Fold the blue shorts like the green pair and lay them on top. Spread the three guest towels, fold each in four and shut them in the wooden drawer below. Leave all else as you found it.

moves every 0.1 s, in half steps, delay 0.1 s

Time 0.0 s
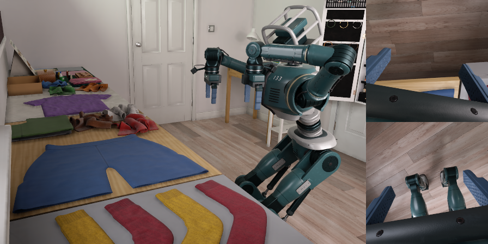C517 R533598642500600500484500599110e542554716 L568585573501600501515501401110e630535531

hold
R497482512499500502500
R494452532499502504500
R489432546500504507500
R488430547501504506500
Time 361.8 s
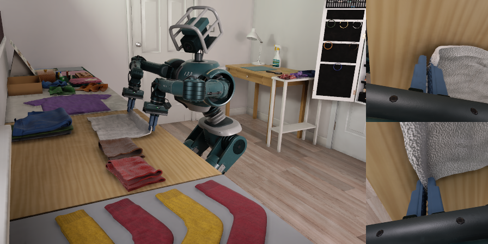C517 R424631703481598490412478458005e426573784 L461631625480598492412479458005e509569564

hold
R502502504 L504500501499500497500
hold
R501500503
R501500503502502497510 L504500498499500497510
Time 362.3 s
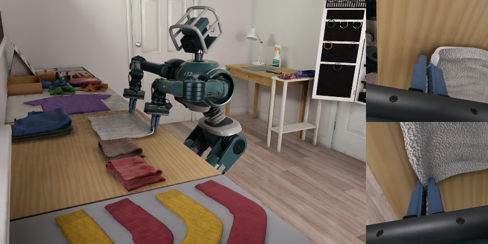C517 R426632704483598491411481458005e427574784 L463631626483598493411482458005e509569564

R504500505503502495505 L506500499501500496505
R510498507503500495509 L509500501502500494511
R513498506503500495500 L511500502502500494500
R509498504503500495514 L511498502502500494518
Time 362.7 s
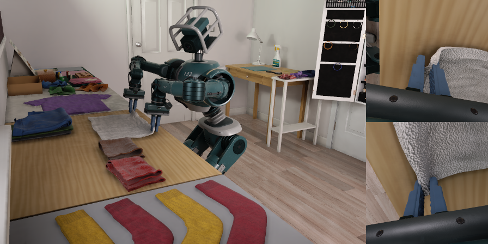C517 R427632705486599493411484458015e427574784 L464631626485599494411484458011e509569564

R507498504503500495500 L508498503502500494500
R505498503503500495510 L506498502502500494510
R505500503503500495500 L504500501501502496500
R504498501503500495503 L503498499501500496503
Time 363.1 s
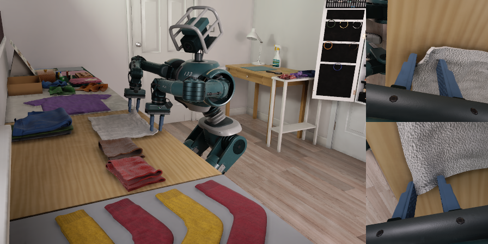C517 R428631706490599495410489458038e426573783 L466631626490599495410489458037e509569564

R503490499503500495500 L503492502502500494500
R500482500502500494503 L502482501502500494503
R500472500502500494500 L500472500502500494500
R498464499503500495500 L497464501503500495500
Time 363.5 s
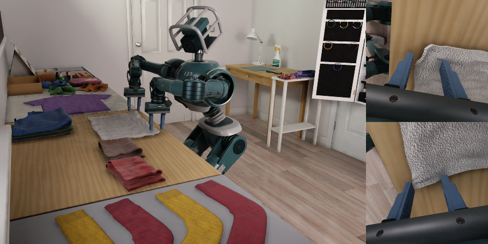C517 R429629706494600498410493458044e426573783 L466629626494600496410493458043e509569564

R497458498503500495500 L496458499503500495500
R497456498502500494500e500478493 L496456499502500494500e502474504
R499472497 L497472501
R500490500500500500503 L498490499500500500503
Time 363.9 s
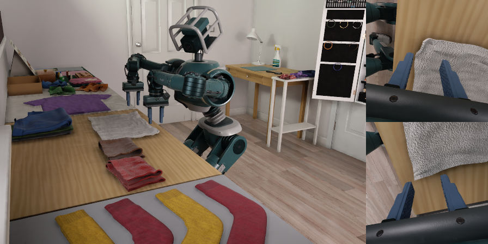C517 R428620705498600499409498458044e425569781 L466620626498600498409497458043e509564565

hold
hold
hold
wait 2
R501510498500502500500 L502510501
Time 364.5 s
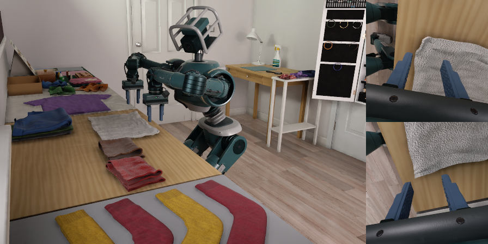C517 R428619705498600499409498458047e426568781 L465619626498600498409497458046e509563565

R505522496 L502520501
R505526496500502500500 L500526500
R505522496500504500500 L500524500
R505522496 L500524500
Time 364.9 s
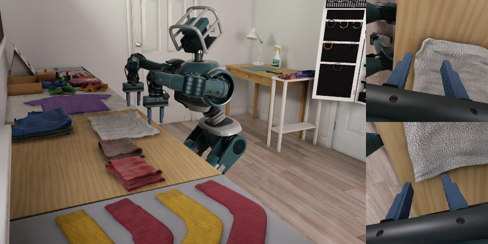C517 R429623705498600499409498459047e425569781 L466623626498600498409497458046e509565565

R505524496499502502500 L500524500
R504524498499502502500 L502522501502500501500
R504522498500502500500 L502522501
R505522496500504500500 L501524498
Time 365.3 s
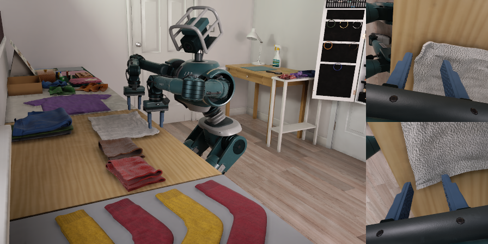C517 R430628704497600499408497461047e424571780 L466628626498600498409497458046e509568564

R505522496 L500522500
R504514498 L500514500
L500504500
hold
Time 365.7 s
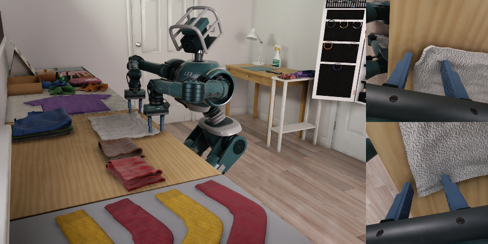C517 R431632703497600499407497462047e423572779 L466632626498600499409497458046e508571564

hold
R500502500 L500502500
R499504502 L500504500
R499508502 L500508500
R500508500 L500508500
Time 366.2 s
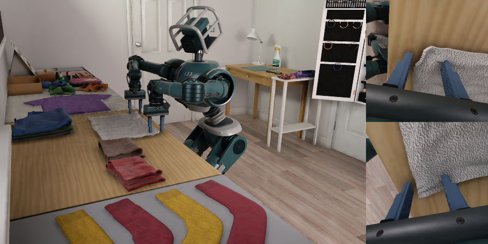C517 R431633704497600499407497462047e423573779 L466633626498600499409497458046e508571564

R500508500499500502500 L500508500499498502500
R500508500 L500508500
R500508500 L500508500
R500500500 L500500500
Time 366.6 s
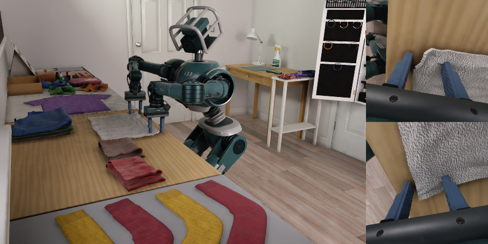C517 R431634704496600498407496462047e423573779 L466634626497600498410496457046e508572564

hold
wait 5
R500502500 L500502500
R500504500 L500504500
R500506500 L500506500
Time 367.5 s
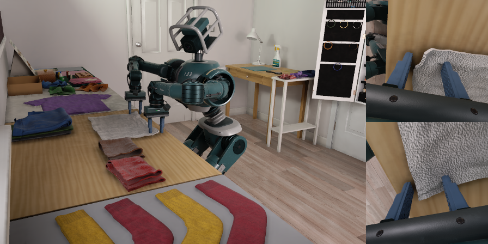C517 R431634704496600499407496462047e423573779 L466634626497600498410496457046e508572564

R500506500
hold
L500506500
R500506500
R500506500501500498495 L500506500501500498495
L498506499
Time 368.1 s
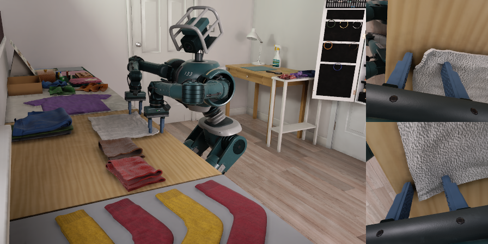C517 R431635704496600498407495462046e423573779 L466634626496600498410496457046e508572564

R497506501500500500491 L498506499501500498494
R496506499 L497506498500500500500
R494506498501500498487 L497506498500500500495
R494506498501500498500 L497506498
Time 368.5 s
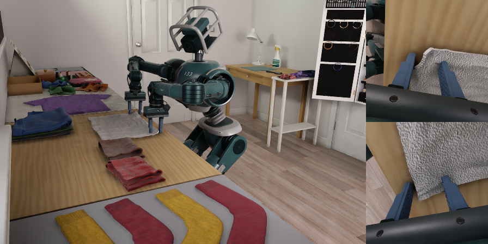C517 R430635703495600498407495462046e423574779 L465634626495600498410495457034e508572564

R497506498501500498488 L497506498501500498496
R498506499 L495506497
R498506499500500500495 L497506498500500500496
R496508499 L495506497
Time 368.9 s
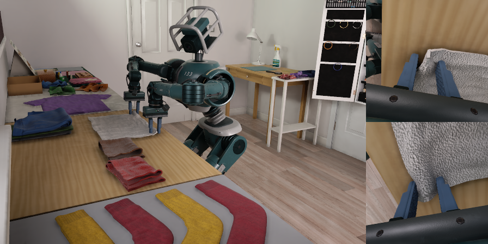C517 R429634703495600498407494462026e423573779 L464634625495600498410495457026e508572564

R497506501500500500495 L497506498500502500496
R496506499 L495506497
R496506499500500500496 L497506498499500502495
L495506497
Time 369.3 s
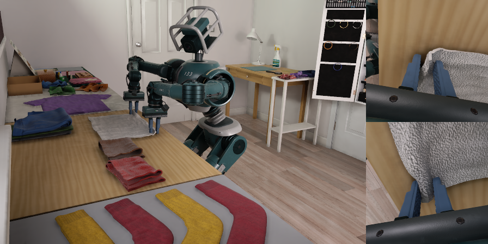C517 R428634703493600497408493463017e423574779 L463634625494600498410493457018e508572564

R497506498502500501496 L497506498499500502496
R494506498501500503500 L495506497499500502500
R496506499498500503497 L497506498499500502497
R496506499498500503500 L494506498498500503500
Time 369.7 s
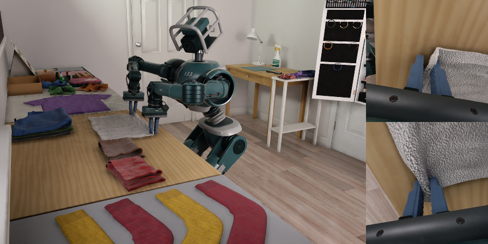C517 R427634702491600497408491462010e423573778 L462634625492600497410491457010e508572564

R496506499499500504497 L495506497497500505497
R494506498 L495506497
R496506499499500502500
hold
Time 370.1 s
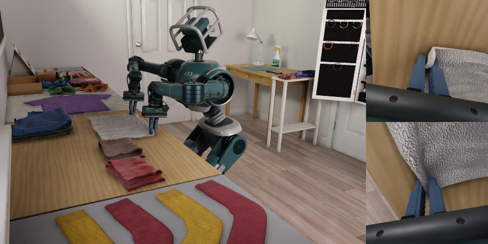C517 R427634702489599496408488462008e423574779 L462634624489599495410488458008e508572564

hold
hold
hold
hold
hold
hold
hold
hold
L498508499
hold
L498506499
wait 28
R497508501
hold
R497506501
hold
hold
hold
hold
hold
hold
hold
hold
hold
hold
hold
hold
hold
hold
hold
hold
R496490499 L497492498
R494474498501498498500 L495476497
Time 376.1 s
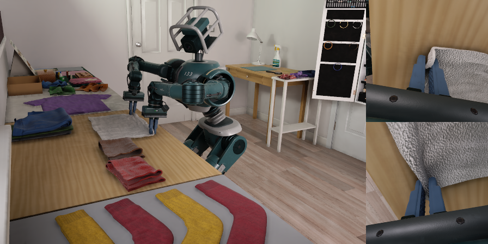C517 R427634702488599495408487462007e423574779 L462634624489599495410488458007e508572564

R492466497501496498500 L492466497
R492466497500496500500 L492466497
R491466496 L491468496
R489468495500498500500 L489468495
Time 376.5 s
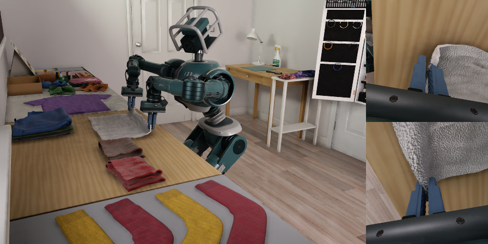C517 R425627701489599495409488460006e423572779 L460627624489599495410488458006e509569564

R487470494502496501500 L489472495
R488472497503496499500 L487472494
R486474496501498498500 L487474494
R484474495499500497500 L484474495499498497500
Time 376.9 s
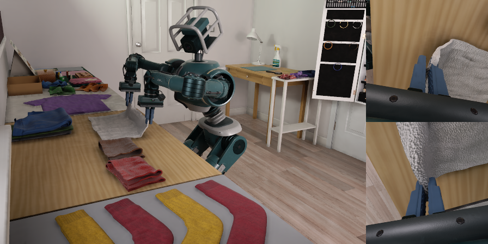C517 R422620700489599496410489458006e423569778 L457620622489599495410488458006e509566565

R481474492501500496500 L482474495501498496500
R478474493502500497500 L480474494502500497500
R477474492502500497500 L478474490502500497500
R475474491502500497500 L475474491
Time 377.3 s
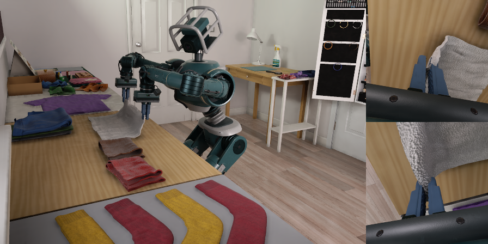C517 R418614699492600497410491458006e422567776 L453615621492600496410491457006e507564566

R473476490e494484484 L472476491499500497500
R472478489502500497500e494484487 L473480490501500496500
R471482490 L473482490502500497500
R471484490502500497500 L472484489502500497500e489490509
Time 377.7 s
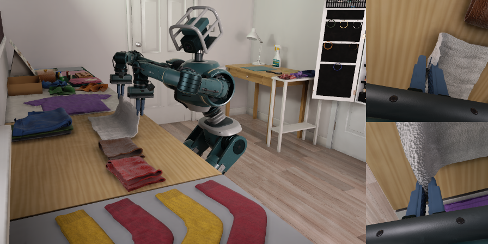C517 R412609696495600498410494458006e421564773 L447609619494600497410493457006e505562568

R472488489 L472488489502500497500
R472492489502500497500 L472492489
R473498490502500497500 L474498488502500497500
R473502490501500496500 L474502488501500496500
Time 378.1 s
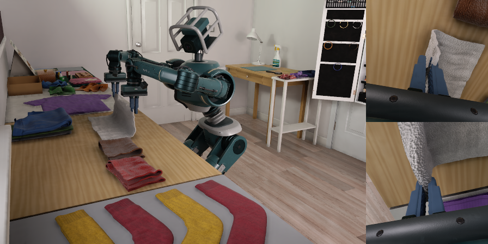C517 R406606694497600500409497458006e419563769 L441607616496600498410496457006e502561570

R472508489501500496500 L474506488501500496500
R472510489502500497500 L473510487502500497500
R471512486502500497500 L473512487503500495500
R471514486502500497500 L473514487
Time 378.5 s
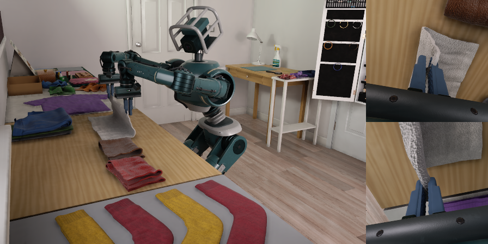C517 R400608691500600501409501458006e417564764 L435608614500600500410500457006e498562572

R473516487502500497500 L473516487501500496500
R473518487502500497500 L473518487502500494500
R473520487501500496500 L474518485
R474520488502500494500 L476518486502500497500
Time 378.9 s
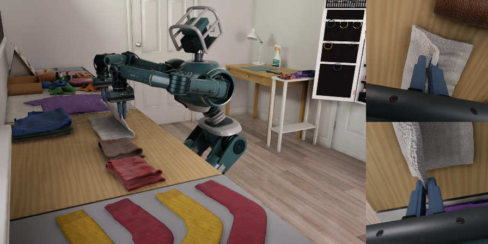C517 R393612688503600502409504458006e414565759 L429612610504600501410504457006e494565574

R477520487e492500476 L477520487503500495500
R477520487502500497500 L477520487
R478520490 L479520488501500498500
R478522490501500498500 L478520490501500498500
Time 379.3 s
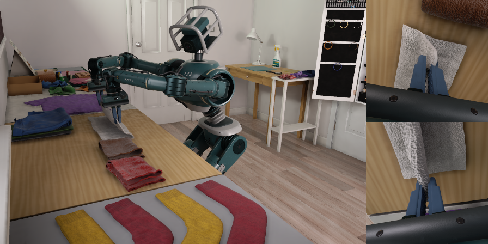C517 R388616685507600504410508458006e413566754 L424616607506600503410507457006e490567576

R479524488501500498500 L479522491
R481524490 L481524490501500498500
R481526492 L482526491e488506511
R481528492501500498500 L482526491
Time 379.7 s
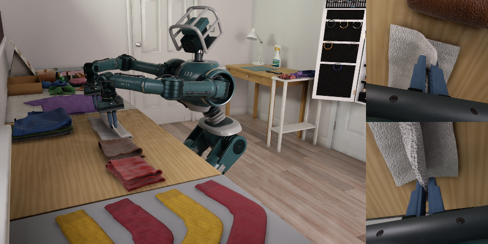C517 R384621682508600504410509458006e411568749 L419621605508600504410509457006e487570579

R484530492 L482526491500500500500
R485530490 L485530490499500497500
R484530492 L487532491
R486528493501500498500 L486528493501500498500
